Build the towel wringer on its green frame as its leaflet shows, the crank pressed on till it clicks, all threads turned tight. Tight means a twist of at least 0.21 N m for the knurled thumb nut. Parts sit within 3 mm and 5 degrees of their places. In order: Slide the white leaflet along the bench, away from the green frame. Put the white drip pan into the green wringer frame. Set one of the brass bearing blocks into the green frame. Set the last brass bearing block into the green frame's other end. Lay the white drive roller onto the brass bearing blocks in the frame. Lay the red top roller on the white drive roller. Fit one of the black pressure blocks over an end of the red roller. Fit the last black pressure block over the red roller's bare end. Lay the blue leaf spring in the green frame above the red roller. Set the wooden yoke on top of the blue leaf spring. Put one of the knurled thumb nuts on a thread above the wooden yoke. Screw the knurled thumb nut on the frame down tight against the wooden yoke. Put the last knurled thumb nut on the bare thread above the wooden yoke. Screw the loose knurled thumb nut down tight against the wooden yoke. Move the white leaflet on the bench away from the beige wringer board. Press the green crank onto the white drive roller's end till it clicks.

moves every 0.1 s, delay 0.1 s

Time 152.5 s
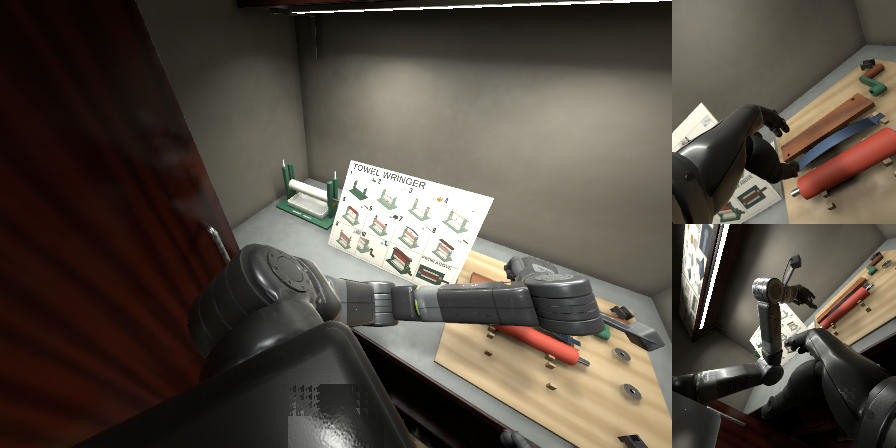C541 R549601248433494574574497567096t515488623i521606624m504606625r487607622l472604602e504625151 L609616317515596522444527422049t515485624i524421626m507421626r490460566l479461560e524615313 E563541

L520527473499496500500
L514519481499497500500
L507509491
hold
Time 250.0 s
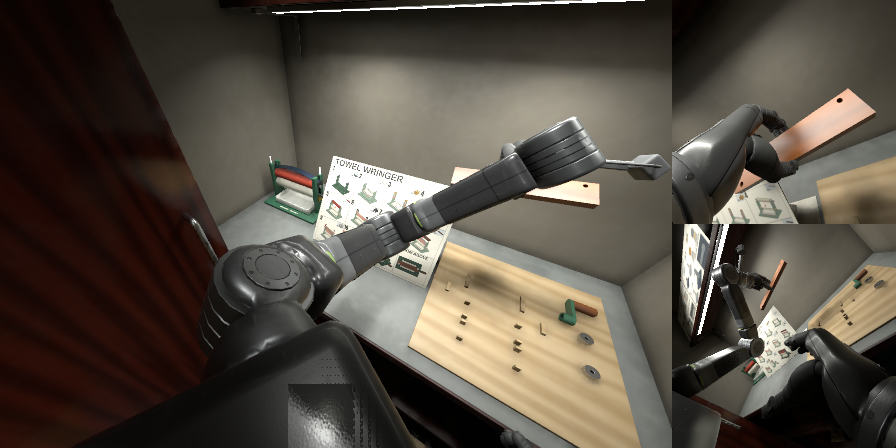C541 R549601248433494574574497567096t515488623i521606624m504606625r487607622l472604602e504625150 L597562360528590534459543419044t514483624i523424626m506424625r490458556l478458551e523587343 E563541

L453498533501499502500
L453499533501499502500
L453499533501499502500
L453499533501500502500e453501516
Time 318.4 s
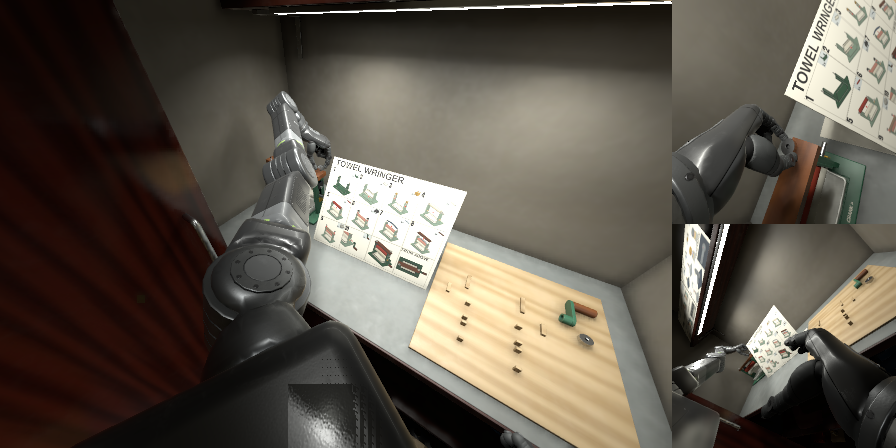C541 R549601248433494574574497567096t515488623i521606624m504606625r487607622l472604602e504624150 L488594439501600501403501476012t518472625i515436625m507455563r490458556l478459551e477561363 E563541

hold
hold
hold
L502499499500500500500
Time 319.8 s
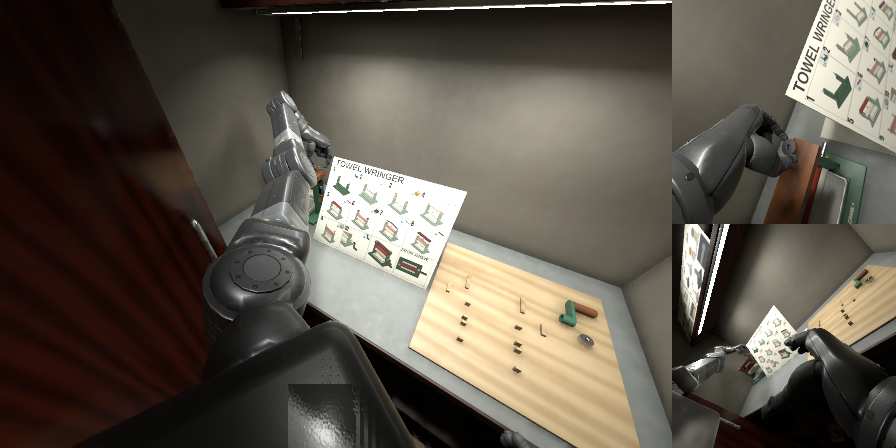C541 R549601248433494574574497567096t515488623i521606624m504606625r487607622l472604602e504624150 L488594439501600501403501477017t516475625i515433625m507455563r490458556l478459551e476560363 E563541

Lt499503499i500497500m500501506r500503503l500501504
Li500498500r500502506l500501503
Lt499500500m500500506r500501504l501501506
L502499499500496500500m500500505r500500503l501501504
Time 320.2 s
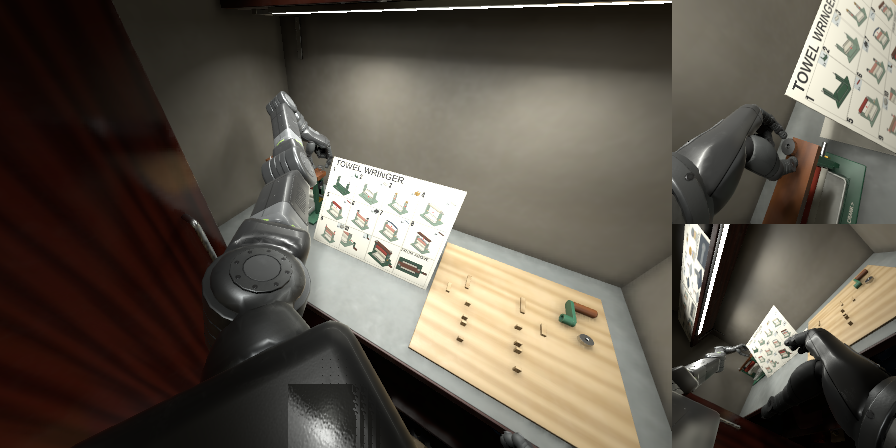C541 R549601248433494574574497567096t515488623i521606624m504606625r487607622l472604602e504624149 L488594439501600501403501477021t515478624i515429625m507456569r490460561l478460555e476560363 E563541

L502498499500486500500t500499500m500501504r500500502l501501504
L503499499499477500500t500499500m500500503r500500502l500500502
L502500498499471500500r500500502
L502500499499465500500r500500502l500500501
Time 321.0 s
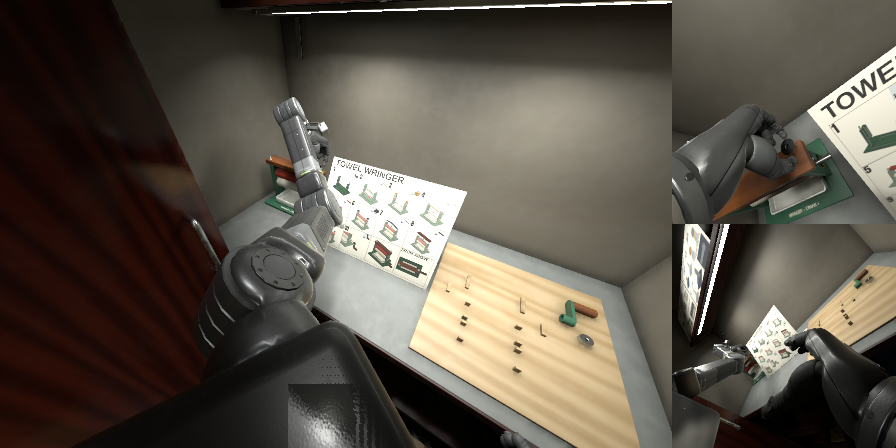C541 R549601248433494574574497567096t515488623i521606624m504606625r487607622l472604602e504624150 L488594439502600500461501408020t515477624i515429625m507456574r490460566l479461560e495585356 E563541

L502499500499444501500
L502498500499445501500
L502498501500445501500
L502498500500445501500
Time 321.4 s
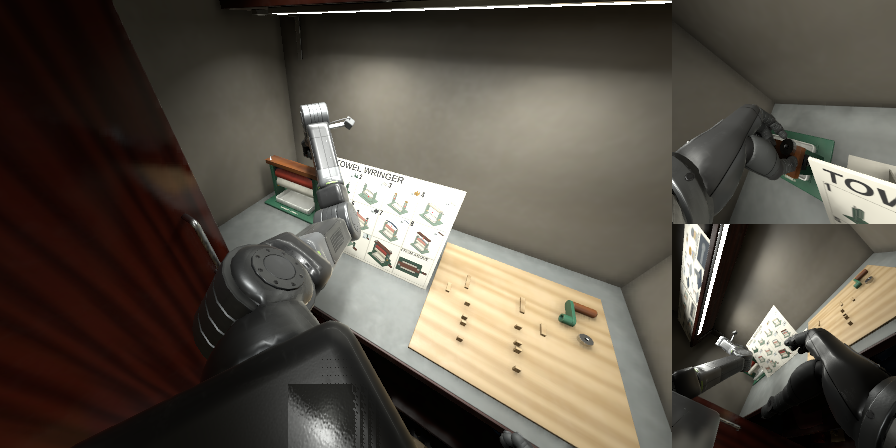C541 R549601248433494574574497567096t515488623i521606624m504606625r487607622l472604602e504624150 L488594439502600500535500406020t515477624i515429625m507456574r490460566l479461560e505588352 E563541

L502498500499445501500
L502498500499445501500
L501498500499448501500
L500498500500456501500
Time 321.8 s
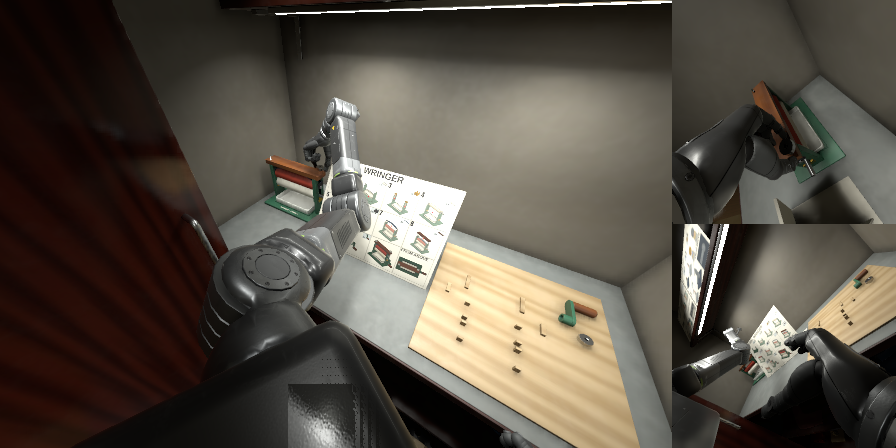C541 R549601248433494574574497567096t515488623i521606624m504606625r487607622l472604602e504624150 L488594439501600500589499454020t515477624i515429625m507456574r490460566l479461560e508577355 E563541

L500498499500474501500
L500498499500489500500
hold
hold
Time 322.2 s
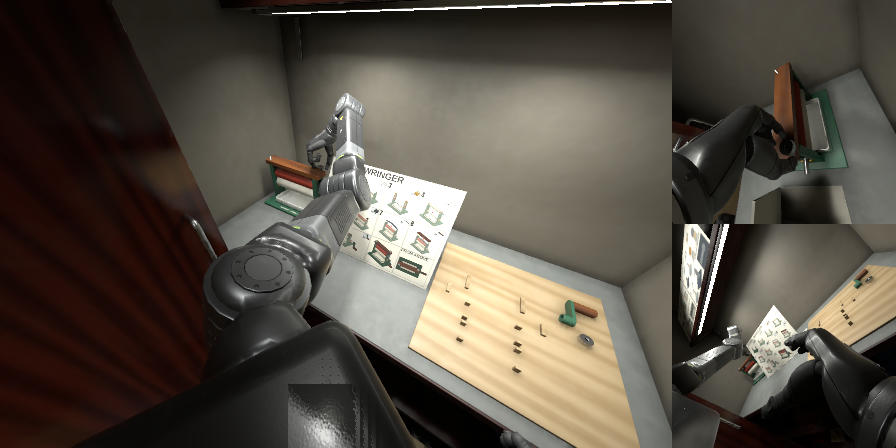C541 R549601248433494574574497567096t515488623i521606624m504606625r487607622l472604602e504624150 L488594439501600500597499477020t515477624i515429625m507456574r490460566l479461560e507569357 E563541

Lt500499500
Lt500495500i500505500
hold
L501499499t500495500i500505500
Lt500498500i500505500
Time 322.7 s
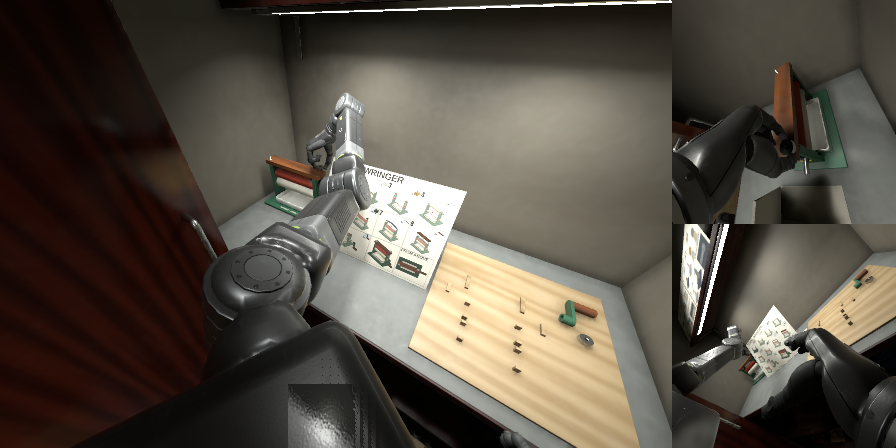C541 R549601248433494574574497567096t515488623i521606624m504606625r487607622l472604602e504624150 L488594439501600500597499477014t515473625i515433626m507456574r490460566l479461560e507569357 E563541

Lt500497499i500503499
Lt500493498i501507498m500500498r500499498l500500498
Lt501488497i502511497m500500497r500500497l501500497
L501499499500501500500t501487497i502512497
L501499499500513500500t501487497i502512497m500500497r500500497l501499497
L501499499500531500500t501487496i501513496m500500497r500500497
L501499499501545500500t500486496m500500497l500500498
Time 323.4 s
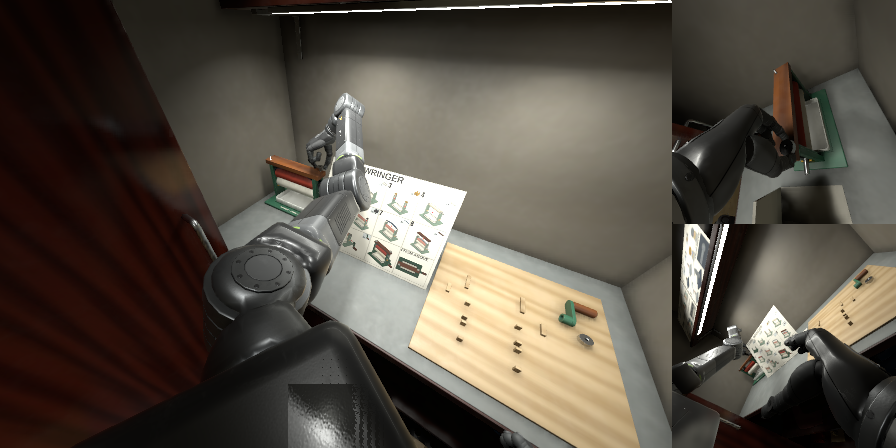C541 R549601248433494574574497567096t515488623i521606624m504606625r487607622l472604602e504624150 L488594439501600500594499466012t516472624i516435625m507456570r490460562l479460556e508575356 E563541

L501499499501553500500m500500497r500500497l500500498
L501499499501554501500i502513496m500500497l500500498
L501499499501555501500m500500497r500499497l500499498
L501499500501556501500m500500497l500499498
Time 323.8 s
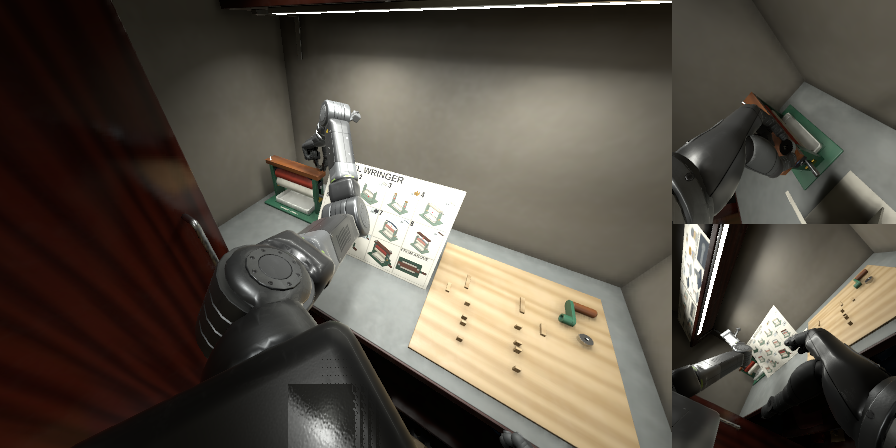C541 R549601248433494574574497567096t515488623i521606624m504606625r487607622l472604602e504624150 L488594439501600500550500413011t516472624i515435625m507456566r490460559l479460553e506587352 E563541

L500499500500556500500
L500499500500555500500m500499498r499499499l500499499
L501499500501556500500
L501499500501556500500
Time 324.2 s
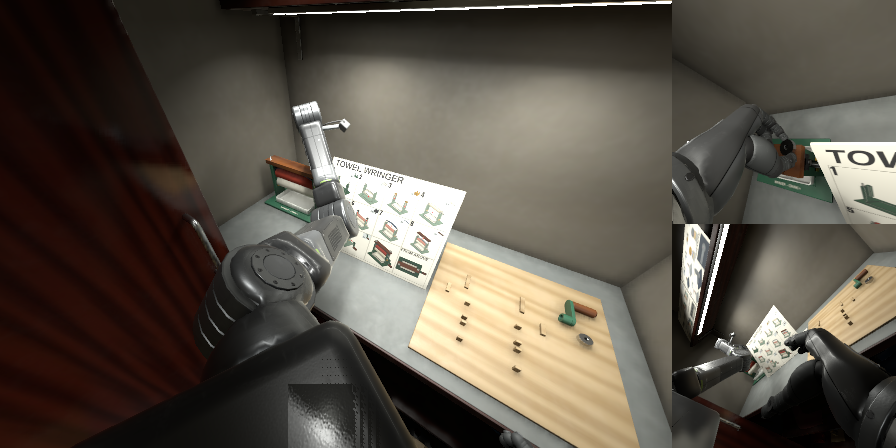C541 R549601248433494574574497567096t515488623i521606624m504606625r487607622l472604602e504624150 L488594439501600500476500403012t516472624i515436625m507455563r490459557l478459552e497586355 E563541

L501499500501556500500r500499499l500499499
L501499500500551500500
L501499500500542500500
L501498500500533500500
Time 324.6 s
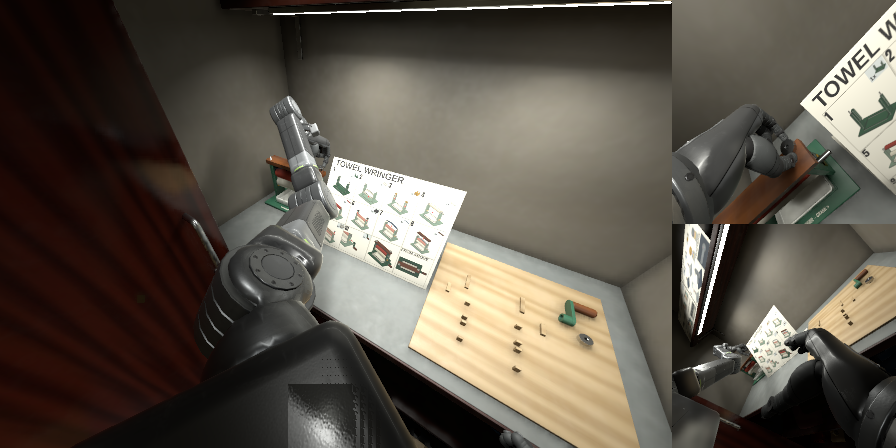C541 R549601248433494574574497567096t515488623i521606624m504606625r487607622l472604602e504624150 L488594439500600501418500443012t518472624i515436625m507455563r490458556l478458551e484574361 E563541

L502498500500528500500
L501499500500523499500t496486496r500499500
L501499499500513499500
hold
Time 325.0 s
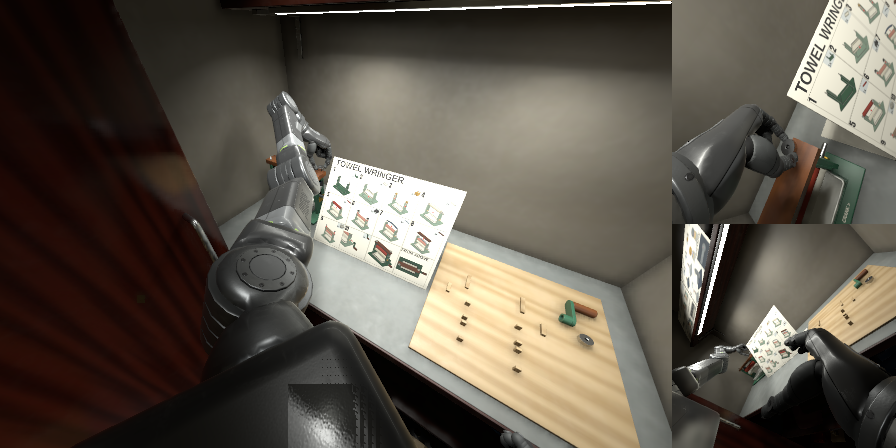C541 R549601248433494574574497567096t515488623i521606624m504606625r487607622l472604602e504624150 L488594439501600501403501476012t518472624i515436625m507455563r490457556l478458551e476561363 E563541

hold
L502499499500500500500
hold
hold
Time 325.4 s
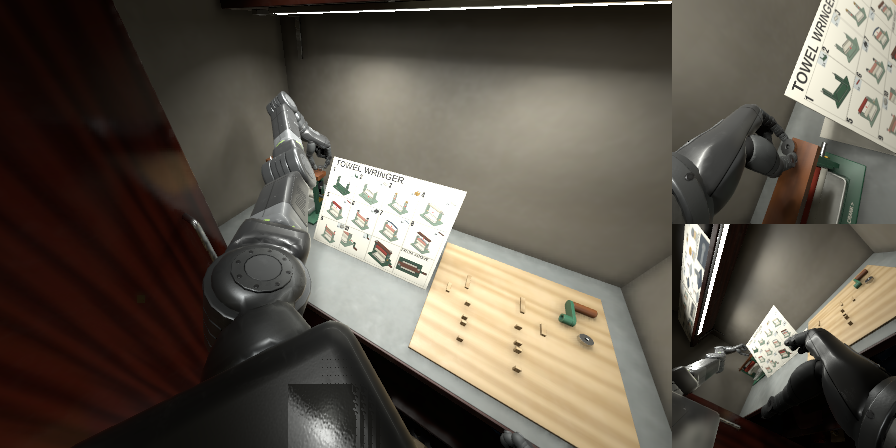C541 R549601248433494574574497567096t515488623i521606624m504606625r487607622l472604602e504624150 L488594439501600502403502477012t517472624i515436625m507455563r490457556l478458551e476561363 E563541

hold
Lt496487496i502511497
Lt498494499i501505499
Lt500501500i500499500
hold
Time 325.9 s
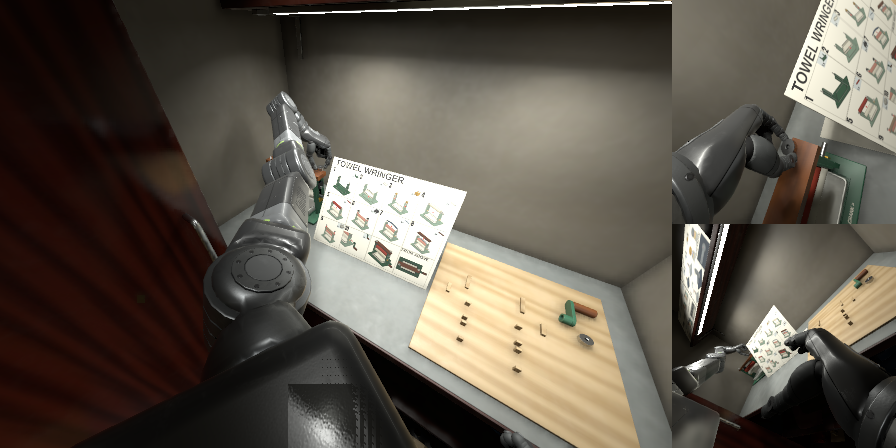C541 R549601248433494574574497567096t515488623i521606624m504606625r487607622l472604602e505624150 L488594439501600502403502477013t517473624i516435625m507455563r490457556l478458551e476561363 E563541

Lt500501500i500498500
Lt500501500i500498500
Lt500502500i500497500
hold
hold
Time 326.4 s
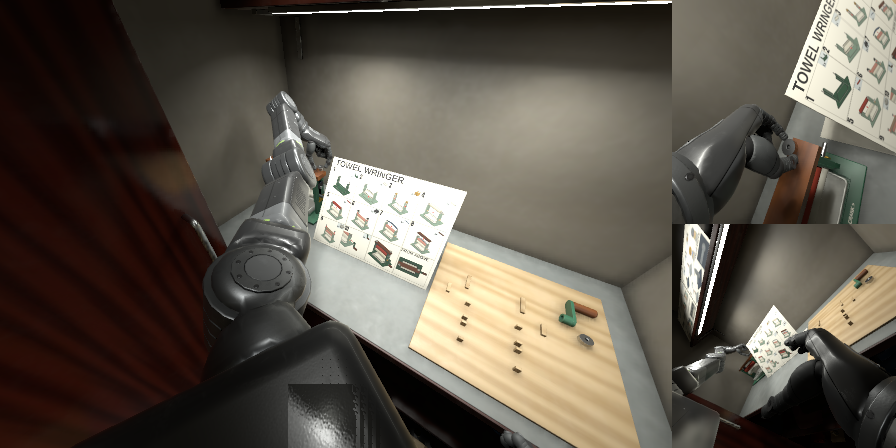C541 R549601248433494574574497567096t515488623i521606624m504606625r487607622l472604602e504624149 L488594439501600501403502477018t517476625i515432625m507455563r490457556l478458551e476561363 E563541

Lt499501500i500499500m500501505r500502503l501502503
Lt498501500i499498500m500501506r500503504l501503504
L502499499499491500500i500498500m499500506r500502506l500501504
L501499499499479500500m499500506l500501502
L501500499499470500500t499500500m500501505l500500502
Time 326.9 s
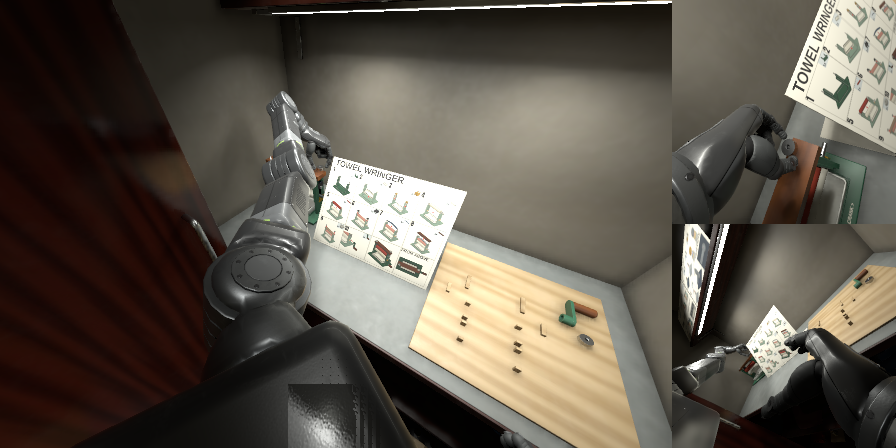C541 R549601248433494574574497567096t515488623i521606624m504606625r487607622l472604602e504624149 L488594439501600501405501470020t516477625i515429625m506456569r490460561l478460555e479567362 E563541

L501500499500464500500m500501504r500500502
L501499499499456501500m500500502r500500502l500500502
L501499498499448501500r500500502e534535485
L501498499499444500500r500500502l500500502
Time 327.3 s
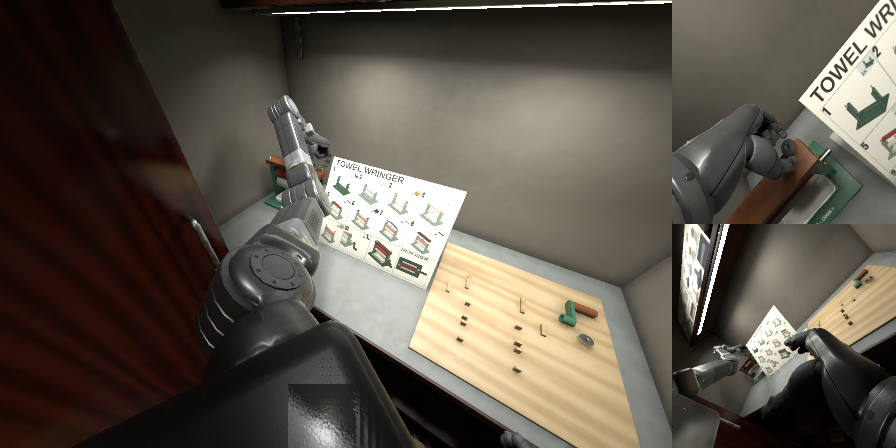C541 R549601248433494574574497567096t515488623i521606624m504606625r487607622l472604602e504624149 L488594439501600500433501426020t515477625i515429625m506457574r490460564l478460557e490583357 E563541

L502499499500444500500r500500502
L502499500500444501500
L502499500499444501500l501500501
L502498501499445501500
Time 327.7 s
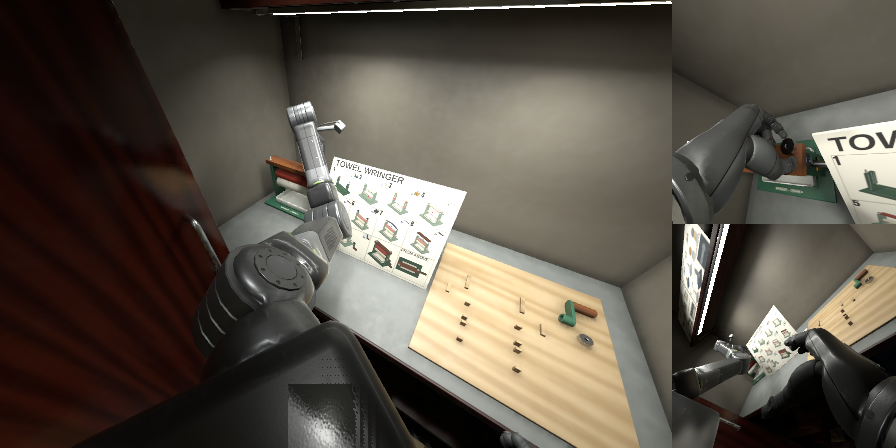C541 R549601248433494574574497567096t515488623i521606624m504606625r487607622l472604602e504624150 L487594439502600500504500400020t515477625i516429625m506456574r490460566l478460558e501590352 E563541

L502498500499445501500
L502498500500445501500l500501501
L502497500500445501500
L502497501499448501500
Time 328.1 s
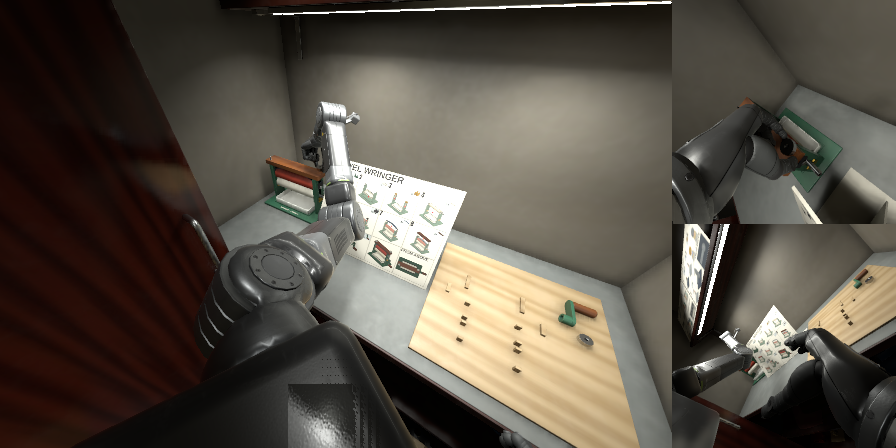C541 R549601248433494574574497567096t515488623i521606624m504606625r487607622l472604602e504624150 L487594439502600501571499430020t515477625i516429625m506456574r490460566l479461560e507583353 E563541

L501497500499453501500
L500498499500470501500
hold
hold
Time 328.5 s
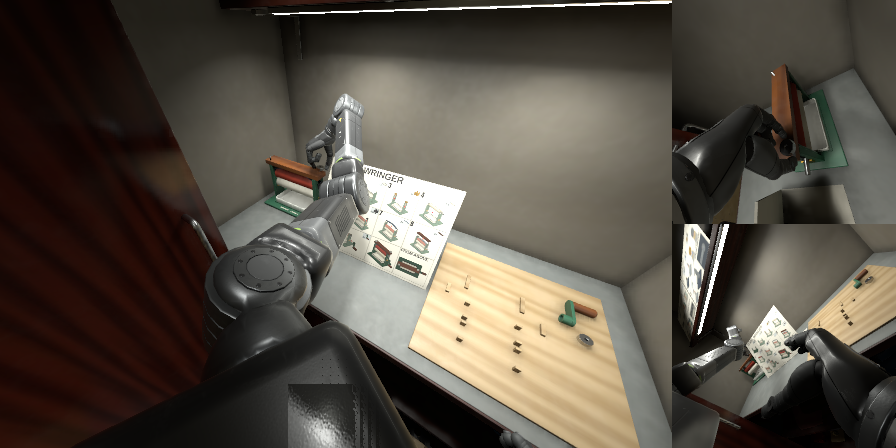C541 R549601248433494574574497567096t515488623i521606624m504606625r487607622l472604602e504624149 L487594439500600500597500476020t515477625i516429625m506456574r490460566l479461560e506570357 E563541

hold
Lt500494500i500503500
hold
Li500503500
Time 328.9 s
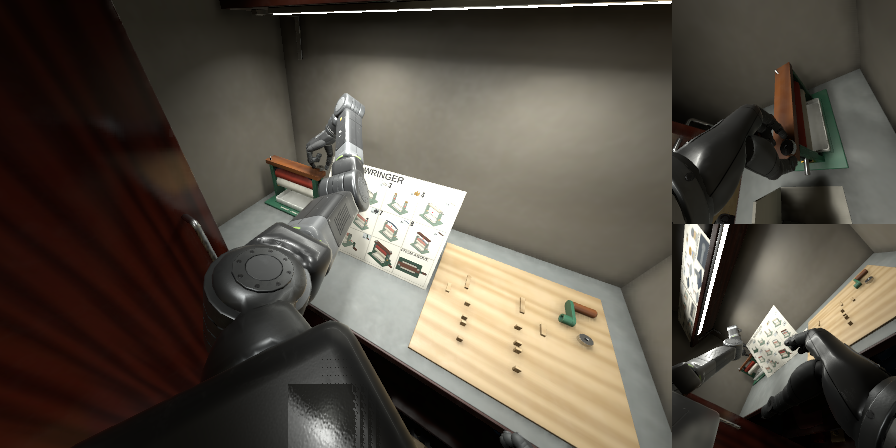C541 R549601248433494574574497567096t515488623i521606624m504606625r487607622l472604602e504624150 L487594439501600500597500476016t515475625i516430625m506456574r490460566l479461560e507570357 E563541

Lt500500499i499503501
Li499503500
Li500505500
Li500503499
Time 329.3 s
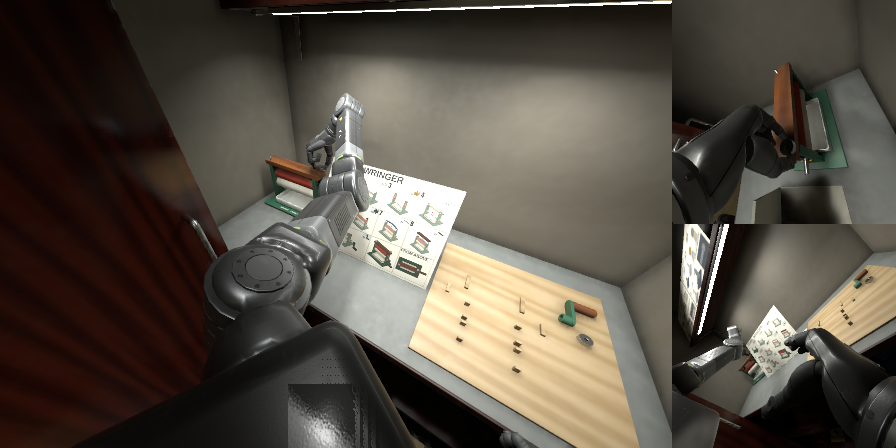C541 R549601248433494574574497567096t515488623i521606624m504606625r487607622l472604602e504624150 L487594439501600500597500476014t515474624i515433626m506456574r490460566l479461560e506570357 E563541

Lt501494499i501507498m500500499r500500499l500500499
Lt501489498i501510497m500500497r500500497l501500497
Lt501492499i501507499
L501499499500510500500t501492499i501507499m500500497r500500497l501499497
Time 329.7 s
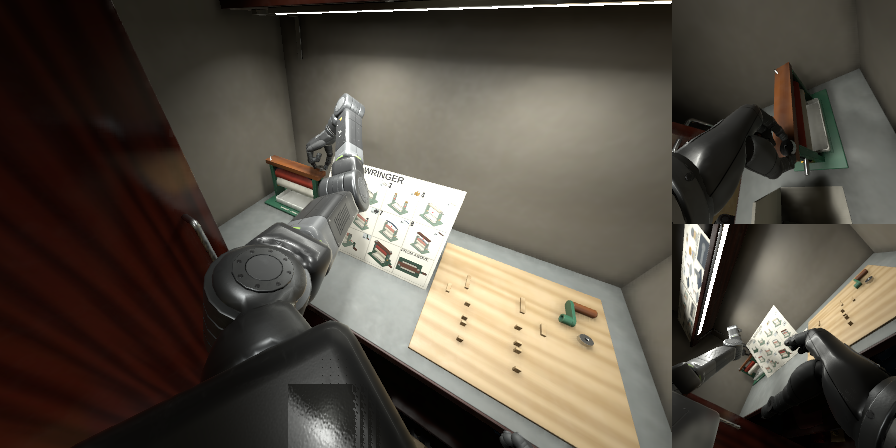C541 R549601248433494574574497567096t515488623i521606624m504606625r487607622l472604602e504624150 L487594439501600500597499476012t515473624i515435625m506456572r490460564l479461558e507570357 E563541

L501499499500527500500i501508498m500500497r500500497l501499497
L501499499500542500500t500491498i501509497m500500497r500500497
L501499499501551500500m500500497r500500497l500500498
L501499499501555500500t499490497i502511497m500500497r500500497l500500498
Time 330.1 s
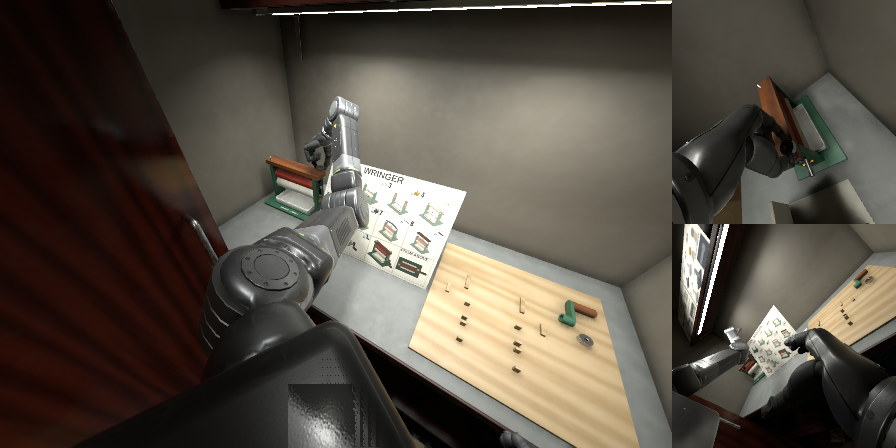C541 R549601248433494574574497567096t515488623i521606624m504606625r487607622l472604602e504624150 L488594439501600500574499433012t516472624i515435625m506456568r490460560l479460554e507583353 E563541

L501499499501555501500t499489497i502512497m500500497l500500498
L501499499501556501500t499487496i502514496m500500497r500499497l500499498
L501499500501556501500m500500497
L500499500500556500500m500499498l500499499
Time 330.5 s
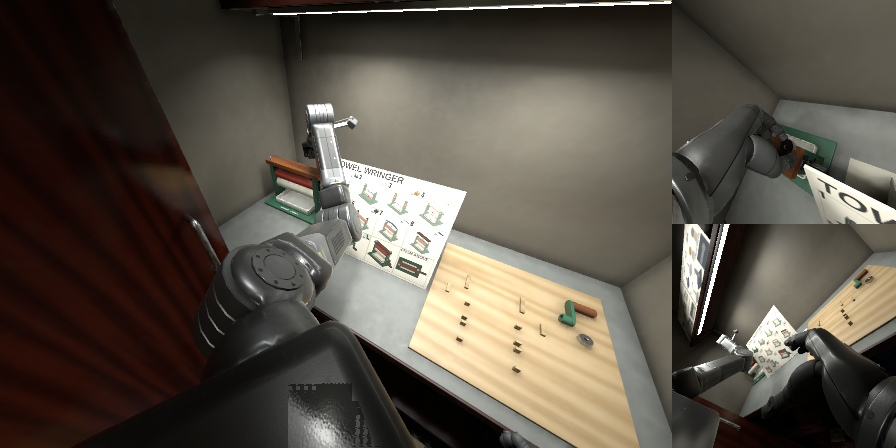C541 R549601248433494574574497567096t515488623i521606624m504606625r487607622l472604602e504624150 L488594439501600500507500400011t516472624i515436625m507456564r490459557l479460552e501589352 E563541

L500499500500555500500r499499499l500499499
L500499500500555500500t499486496m500499499
L501499500501556500500
L500499500500553500500r500498499
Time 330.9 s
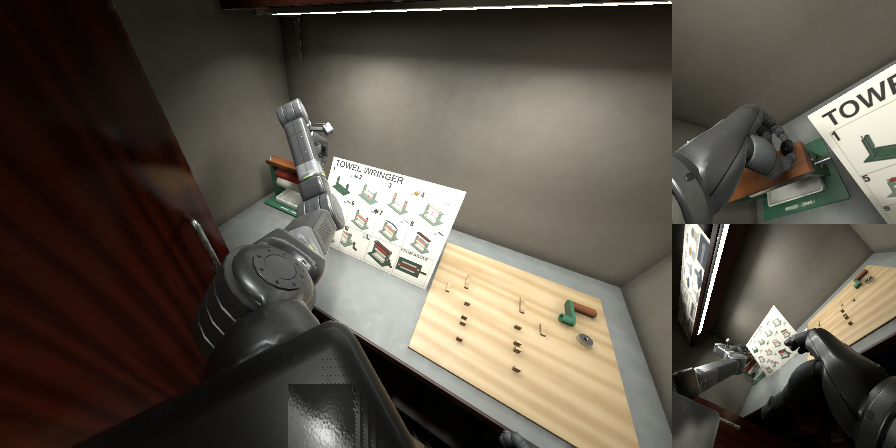C541 R549601248433494574574497567096t515488623i521606624m504606625r487607622l472604602e504624150 L488594439500600500437500422012t516473624i515436625m507455563r490458556l478459551e489582358 E563541

L500499500500543500500
L501499500500533499500
L501498500500528500500
L500499499500525500500
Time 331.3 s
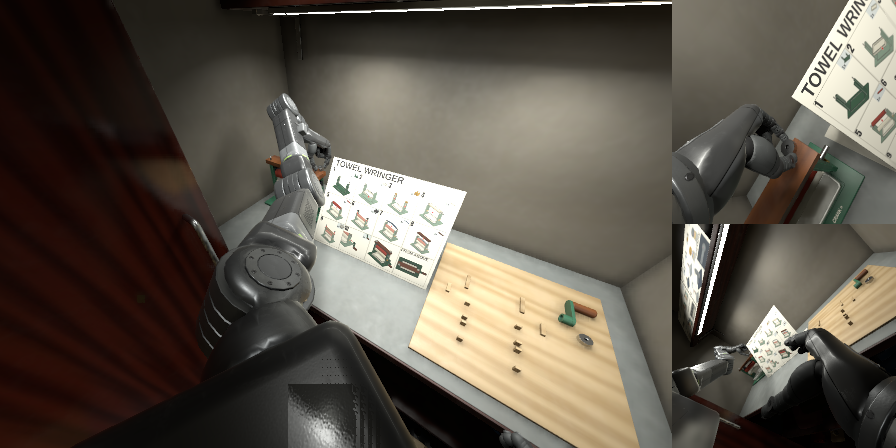C541 R549601248433494574574497567096t515488623i521606624m504606625r487607622l472604602e504624150 L488594439500600501407501464012t517473624i515436625m507455563r490457556l478459551e479568362 E563541

L500499499500515500500
L500499499
hold
hold
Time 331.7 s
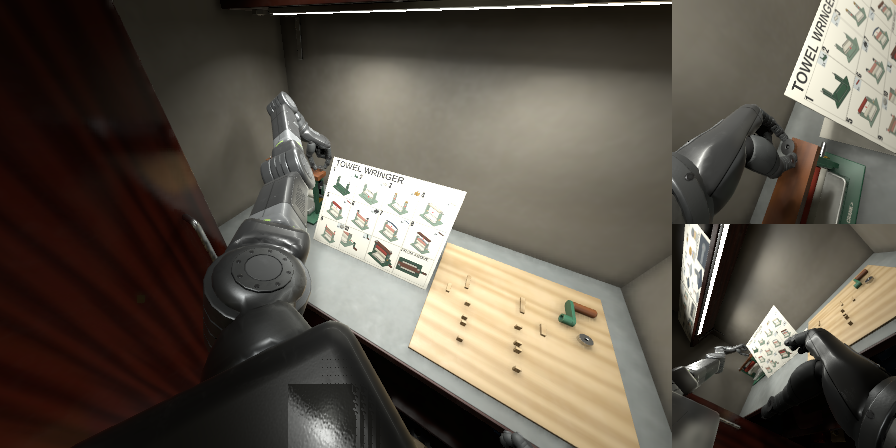C541 R549601248433494574574497567096t515488623i521606624m504606625r487607622l472604602e504624150 L488594439501600501403501477012t517472624i515436625m507455563r490457556l478459551e475561363 E563541

L502499499500500500500t496486496
hold
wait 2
Lt497489497i502510497
Lt499496499i501503499
